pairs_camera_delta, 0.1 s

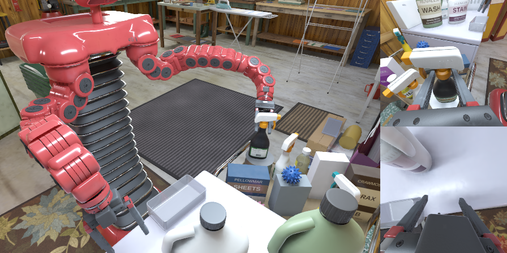R -152 277 588, 33 82 46, -85 48 -24, 80. L 304 16 1009, -18 89 -42, -98 -12 17, 43. Camera 1542, 0 -83 -56

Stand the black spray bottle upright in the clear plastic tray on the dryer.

R: position x=+0 y=+0 z=+0 rotation rx=+0.0 ry=+0.1 rz=+0.0 | L: position x=+0 y=-1 z=+0 grip=-21
